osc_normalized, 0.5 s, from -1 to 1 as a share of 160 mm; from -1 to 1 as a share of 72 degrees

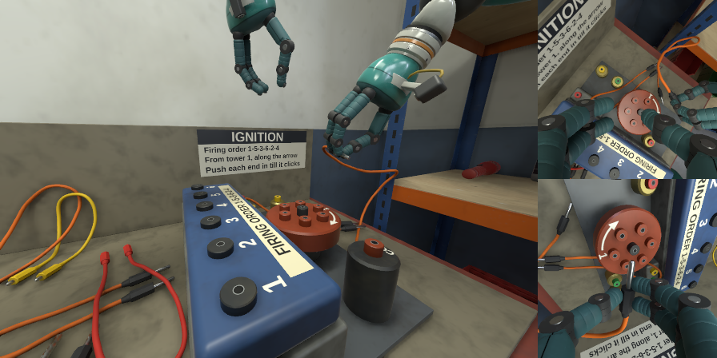R 520 -164 1051, 26 43 -86, -29 89 36, 8, tips 0 -13 145, 12 12 146, -12 12 146. L 587 -39 1175, 22 -33 -92, -58 -80 15, 27, tips 0 23 146, 12 -22 147, -12 -22 147. Base. Head -4 13. Camera 201 -7 1071, 97 -7 -23, -7 -100 0

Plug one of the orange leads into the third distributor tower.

[0.129, 0.325, 0.107, 0.083, -0.407, 0.407, 1.00, 0.000, 0.000, 0.000, 0.000, 0.000, 0.000, 0.000, 0.000, 0.000, 0.000, 0.000, 0.000, 0.000, 0.000, 0.000, 0.57, 0.000, 0.000, 0.000, 0.000, 0.000, 0.000, 0.000, 0.000, 0.000, 0.000, 0.000, 0.000, 0.000, 0.000]
